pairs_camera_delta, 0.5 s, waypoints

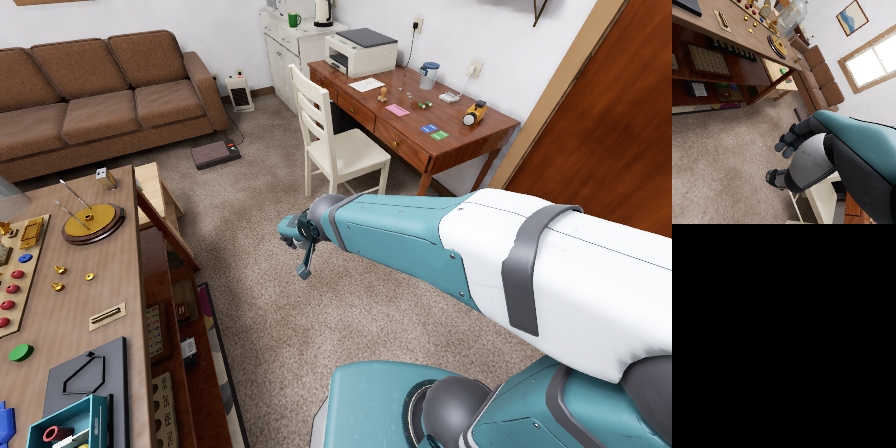R -81 55 611, 12 51 85, -80 -45 39, 28, tips 15 26 125, 23 68 126, 6 68 125. Base. Head 7 50. Camera 653, 0 -65 -76

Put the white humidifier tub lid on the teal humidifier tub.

position x=-1 y=+0 z=+0 grip=+1 thumb thumb_x=+0 thumb_y=+0 thumb_z=+0 index index_x=+0 index_y=-1 index_z=-1 middle middle_x=+0 middle_y=+0 middle_z=+0 | base forward=+71 left=+6 turn_left=+10.4 | head pan=+0.1 tilt=+0.0
